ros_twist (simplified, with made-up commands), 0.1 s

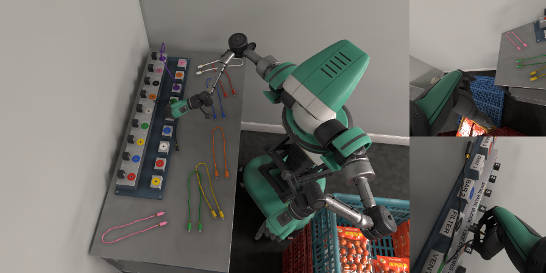R 539 -473 87, 34 -83 -45, 93 38 0, 2, tips 18 34 106, 19 58 108, 7 46 63, -10 44 55, -22 42 50. L 519 310 316, 0 0 -100, -100 0 0, 72, tips 15 12 123, 16 -105 124, 6 -43 74, -10 -40 66, -22 -39 60. Base. Camera 846 467 1412, -25 -45 -86, -86 51 -2

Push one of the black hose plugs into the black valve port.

right_twist: {linear: {x: 0.007, y: -0.003, z: -0.033}, angular: {x: 0.00, y: 0.00, z: 0.00}}
right_gripper: {position: 0.000}
right_thumb: {thumb_x: 0.000, thumb_y: 0.000, thumb_z: 0.000}
right_index: {index_x: 0.000, index_y: 0.000, index_z: 0.000}
right_middle: {middle_x: 0.000, middle_y: 0.000, middle_z: 0.000}
right_ring: {ring_x: 0.000, ring_y: 0.000, ring_z: 0.000}
right_little: {little_x: 0.000, little_y: 0.000, little_z: 0.000}
left_twist: {linear: {x: 0.000, y: 0.000, z: 0.000}, angular: {x: 0.00, y: 0.00, z: 0.00}}
left_gripper: {position: 0.072}
left_thumb: {thumb_x: 0.000, thumb_y: 0.000, thumb_z: 0.000}
left_index: {index_x: 0.000, index_y: 0.000, index_z: 0.000}
left_middle: {middle_x: 0.000, middle_y: 0.000, middle_z: 0.000}
left_ring: {ring_x: 0.000, ring_y: 0.000, ring_z: 0.000}
left_little: {little_x: 0.000, little_y: 0.000, little_z: 0.000}
cmd_vel: {linear: {x: 0.000, y: 0.000}, angular: {z: 0.00}}
